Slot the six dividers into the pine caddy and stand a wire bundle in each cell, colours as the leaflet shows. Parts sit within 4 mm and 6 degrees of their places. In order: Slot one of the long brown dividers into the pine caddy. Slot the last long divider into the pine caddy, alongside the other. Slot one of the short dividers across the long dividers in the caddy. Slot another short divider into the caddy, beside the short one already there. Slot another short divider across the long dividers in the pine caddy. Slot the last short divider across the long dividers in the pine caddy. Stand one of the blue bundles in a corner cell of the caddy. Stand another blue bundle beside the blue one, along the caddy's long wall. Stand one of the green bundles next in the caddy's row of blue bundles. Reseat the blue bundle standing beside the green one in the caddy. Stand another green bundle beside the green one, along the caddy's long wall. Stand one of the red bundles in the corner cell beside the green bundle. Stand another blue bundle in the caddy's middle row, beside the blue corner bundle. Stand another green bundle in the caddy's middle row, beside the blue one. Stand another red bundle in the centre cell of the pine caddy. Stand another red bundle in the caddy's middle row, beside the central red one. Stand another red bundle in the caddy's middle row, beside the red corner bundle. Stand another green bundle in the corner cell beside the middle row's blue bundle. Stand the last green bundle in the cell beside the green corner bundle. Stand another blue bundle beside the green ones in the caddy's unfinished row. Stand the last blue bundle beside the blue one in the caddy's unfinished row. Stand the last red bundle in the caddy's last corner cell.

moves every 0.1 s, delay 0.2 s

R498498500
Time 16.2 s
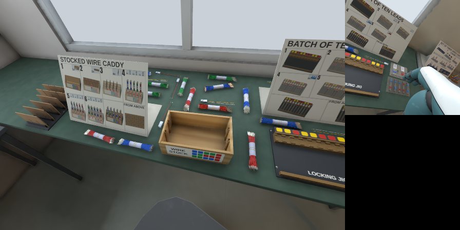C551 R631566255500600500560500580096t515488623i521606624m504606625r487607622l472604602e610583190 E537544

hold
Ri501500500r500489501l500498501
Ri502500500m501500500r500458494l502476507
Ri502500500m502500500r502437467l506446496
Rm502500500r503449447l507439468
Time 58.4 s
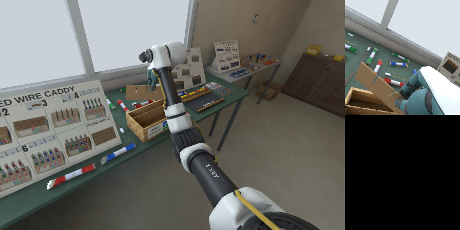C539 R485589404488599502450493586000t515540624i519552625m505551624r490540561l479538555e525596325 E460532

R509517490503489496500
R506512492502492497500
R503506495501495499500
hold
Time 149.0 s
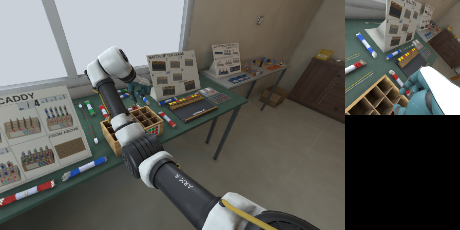C538 R470594391500600500558500581018t515524624i515570626m506543574r490540566l479539560e488589312 E460532

B476460567
B475458570
B473456573
B474457572
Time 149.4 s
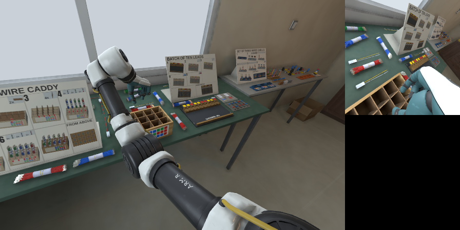C538 R470594391500600500558500581019t515523624i515571626m506543575r490540566l479539560e488589312 E460532

B475458571
B477460567
B478464560
B481469552
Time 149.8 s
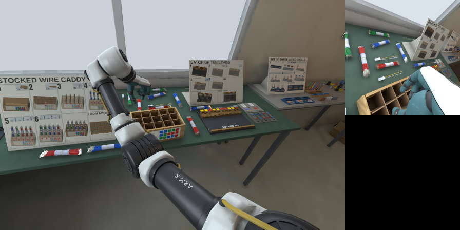C538 R469594392500600500558500581019t515523624i515571626m506543575r490540566l479539560e487589312 E460532

B484475543
B488481533
B492488521
B497495509
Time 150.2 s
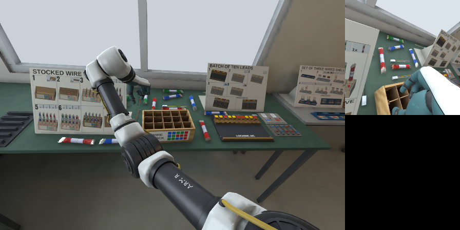C539 R469595391500600500558500581019t515523624i515571626m506543575r490540566l479539560e486589311 E460532

B498496506
B496492511
B493485521
B491478530
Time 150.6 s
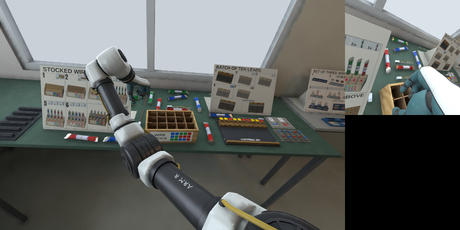C539 R469594391501600500558500581019t515523624i515571626m506543575r490540566l479539560e488589312 E460532

B488471539
B485465547
B484461553
B483458558
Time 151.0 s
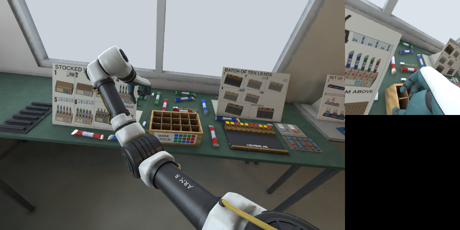C539 R470594391501600500558500581019t515523624i515571626m506543575r490540566l479539560e488589312 E460532

B482455561
B481453564
B481452565
B482453563
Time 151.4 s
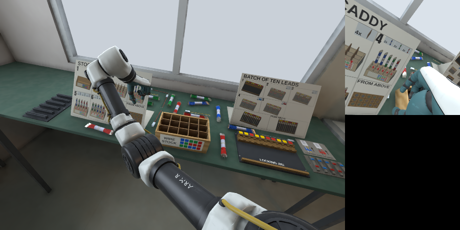C538 R470594392501600500558500581019t515523624i515571626m506543575r490540566l479539560e488589312 E460532

B482454562
B483458559
B484462553
B485465547
